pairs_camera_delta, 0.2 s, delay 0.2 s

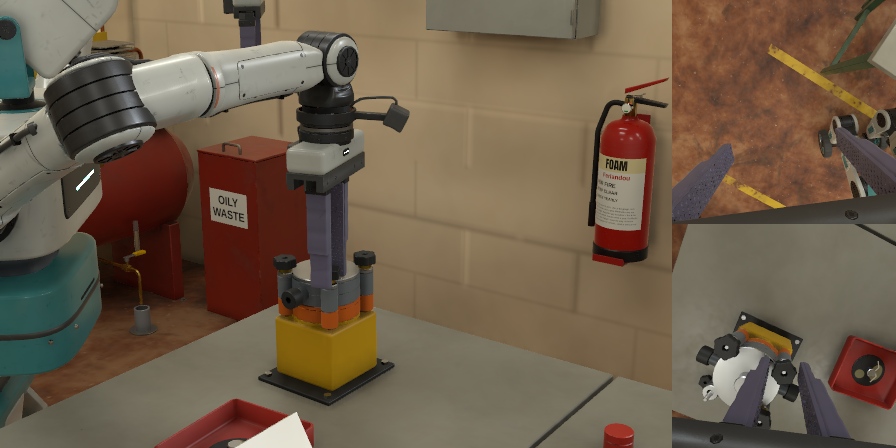R -9 58 1189, 1 95 30, -38 28 -88, 36. L -149 -254 1746, 2 95 30, 1 30 -95, 128. Camera 572, -2 -95 -30

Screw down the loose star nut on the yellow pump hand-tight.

R: position x=+0 y=-1 z=+0 rotation rx=-0.9 ry=-51.0 rz=-16.0 | L: position x=+0 y=+0 z=+0
